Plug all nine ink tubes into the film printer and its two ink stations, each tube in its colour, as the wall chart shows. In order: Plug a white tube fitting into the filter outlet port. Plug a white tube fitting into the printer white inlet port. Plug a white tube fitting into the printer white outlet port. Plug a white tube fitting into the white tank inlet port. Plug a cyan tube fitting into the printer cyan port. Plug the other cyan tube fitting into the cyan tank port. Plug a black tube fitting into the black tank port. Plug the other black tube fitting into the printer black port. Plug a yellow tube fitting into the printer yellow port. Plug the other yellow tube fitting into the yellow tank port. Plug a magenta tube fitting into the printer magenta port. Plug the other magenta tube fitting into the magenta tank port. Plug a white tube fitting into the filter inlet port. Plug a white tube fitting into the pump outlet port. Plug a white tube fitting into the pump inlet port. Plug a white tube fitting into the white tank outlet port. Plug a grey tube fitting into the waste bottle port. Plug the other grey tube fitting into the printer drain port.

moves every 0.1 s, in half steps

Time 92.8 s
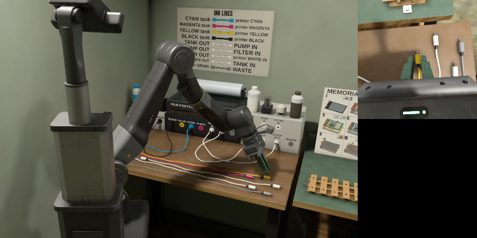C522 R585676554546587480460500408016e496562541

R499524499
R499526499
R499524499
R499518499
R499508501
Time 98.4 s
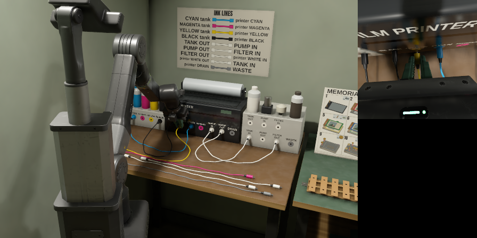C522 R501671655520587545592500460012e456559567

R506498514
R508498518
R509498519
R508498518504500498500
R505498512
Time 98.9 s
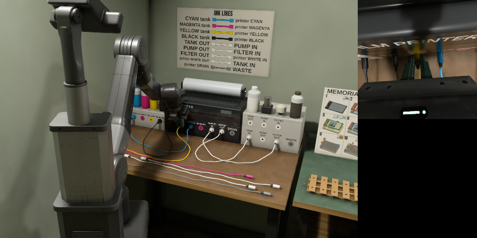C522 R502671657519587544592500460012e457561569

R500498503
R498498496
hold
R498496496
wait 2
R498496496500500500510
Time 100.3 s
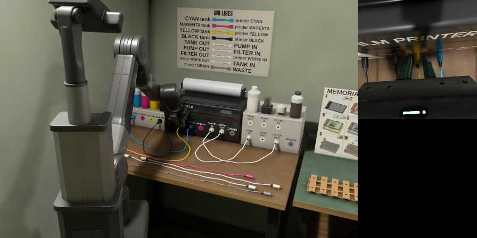C522 R502671657520587546592500460022e457560568

R495486490
R489472479500498500494
R471456463500490500500
R451450453500482500500
R438462458500472500500
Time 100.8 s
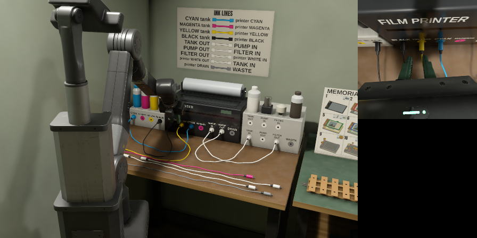C522 R495662649516586548595500469018e453554559

R435484468500466500500
R434498475500464500500
R432498477500462500500
R434498475499462501500
R434498475499462501500
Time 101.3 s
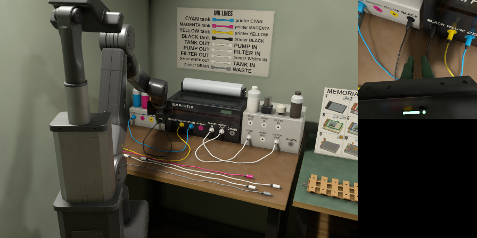C522 R477661642499587550600500503016e449549550

R434498475500462500500
R434498475500464500500
R433500472499464501500
R435498474499462501500
R435498474501462501500
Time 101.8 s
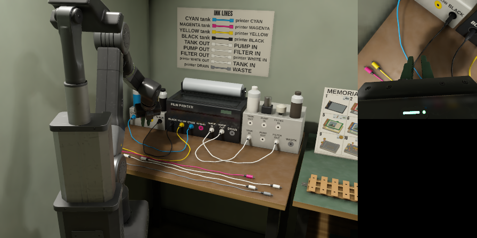C522 R459661636482587547593500537016e446546545

R435500474500462500500
R435498474499462501500
R435498474499462501500
R436502472500464500500
R436506472500464500500
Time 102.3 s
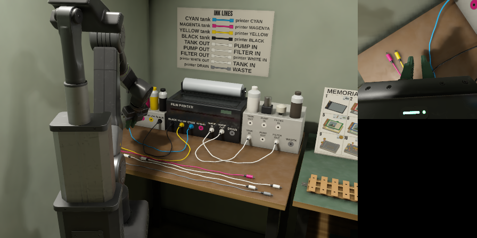C522 R442661629468587538575499566016e443545542

R438514473500462500500
R442524475499462501500
R448536477499464501500
R455546481501468501500
R468546487500478500500
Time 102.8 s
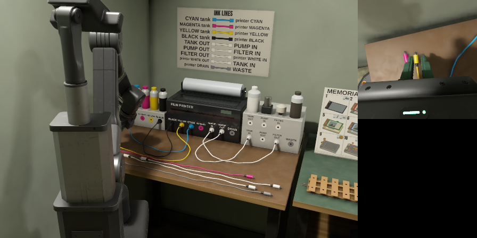C522 R428671623457587525550500587016e440547548

R487536494500490500500
R497518497
R500506497
hold
hold
R501506499
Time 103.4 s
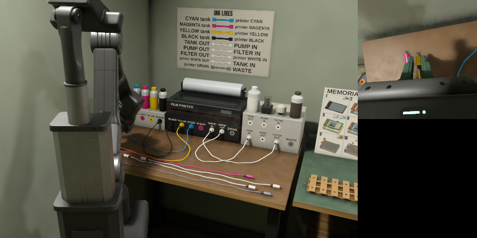C522 R427674623456587524548500588016e440549552

R501516499
R503524500
R503526500
R503524497
R500518497
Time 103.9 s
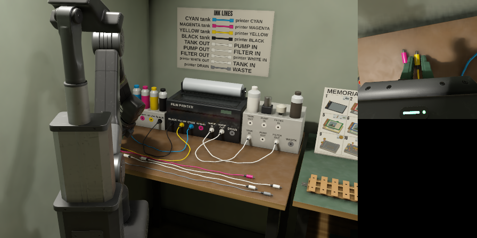C522 R427680623456587524548500588016e440552557

hold
hold
hold
R501500499500498500484
hold
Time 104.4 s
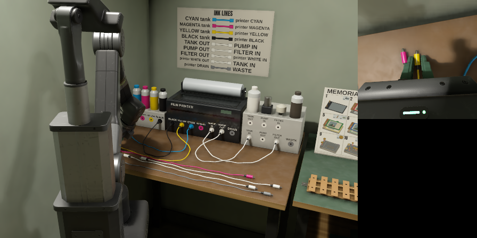C522 R427682623456587524547500588016e440552558

hold
hold
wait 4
R500482497
R500464500500502500500
R506450505500512500500
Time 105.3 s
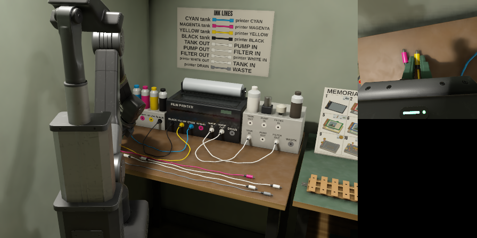C522 R427678623456587524548500588011e440551555

R511444515500524500500
R518448522499532501500
R521460527499536501500
R524474533500536500500
R526484534500536500500
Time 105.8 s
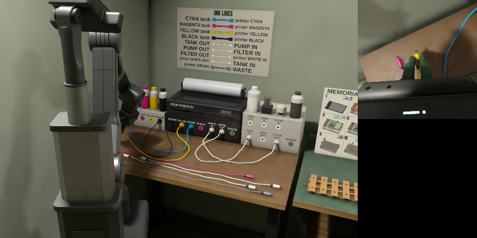C522 R432667629464587535571501571011e440547547

R527492535500536500500
R530496538500538500500
R529498540501538501500
R530500538501536501500
R530500538500536500500
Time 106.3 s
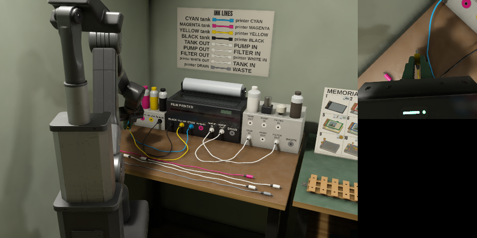C522 R440666640477586545590502543011e440548550

R530498538500536500500
R530498538500538500500
R532498537500538500500
R532498537501536501500
R532498537501536501500
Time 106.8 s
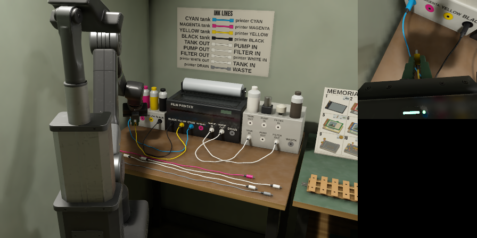C522 R449666650492587549599503510011e439551556

R532500537501538501500
R530500535500538500500
R529504534500538500500
R526508534503536500500
R522518533503534500500
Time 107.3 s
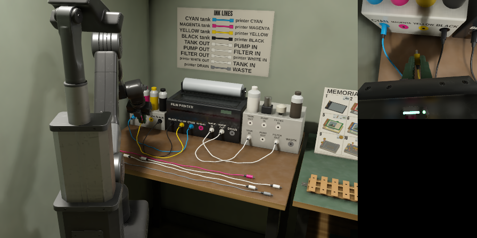C522 R456667661509587549597504476011e438556564

R516522533500532500500
R514516532500520500500
R513506528500510500500
R509500514
hold
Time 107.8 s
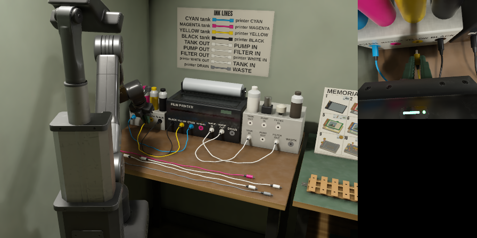C522 R460671668517587547592504460011e438561571

hold
R506500505503500500500
R514500515
R514500518
R509498517
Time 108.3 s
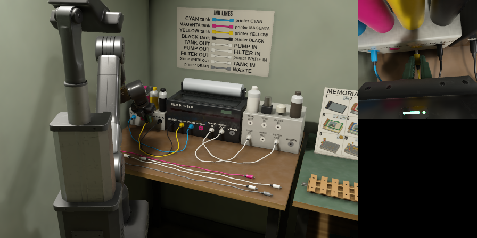C522 R462671671517586548592504460011e439562573

R508498515
R508498515
R507498517
R508498518
R508498518
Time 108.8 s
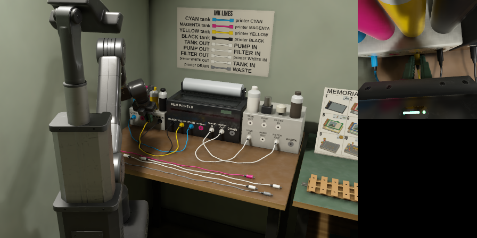C522 R463671674517587546592504460011e439564575

R506498514
R501498501
R498498496
hold
R498498496
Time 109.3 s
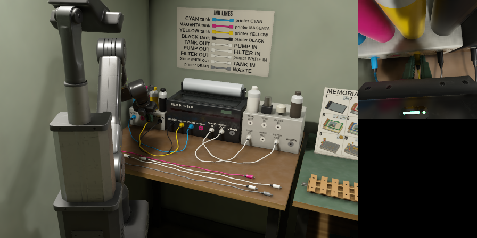C522 R464671674517586548592504460011e439564575

hold
hold
R498498496500500500510
hold
hold
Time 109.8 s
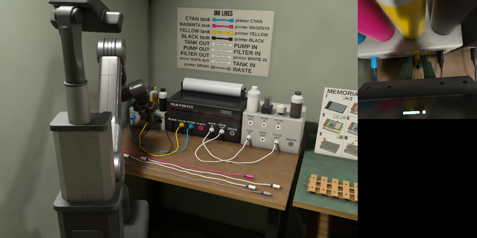C522 R463671674517586548592504460021e439564575

hold
hold
hold
R497486489
R496470475500500500494
R506454452500506500500
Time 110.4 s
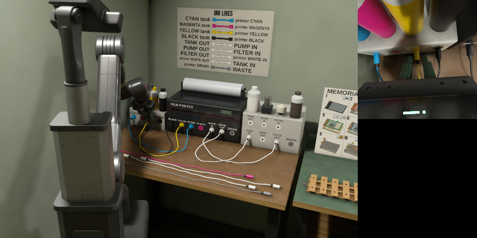C522 R463667670517586548591504460021e439561572

R523450429499514499500
R548462417499524499500
R569484414499530499500
R581498417500532500500
R581500417500532500500
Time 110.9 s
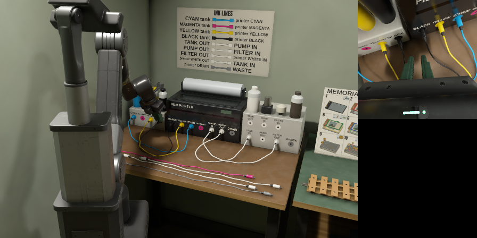C522 R479661649528586542579504439015e443552557

R581498417499532499500
R581498417499532499500
R582498415499532499500
R581498414499532499500
R579498415499532499500
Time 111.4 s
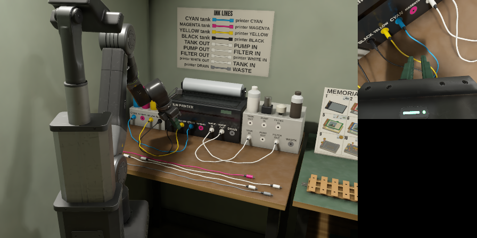C522 R499661628538587532560503420015e449548548

R579498415499532499500
R579500415499532499500
R579498415499532499500
R579498415499532499500
R579498415499532499500
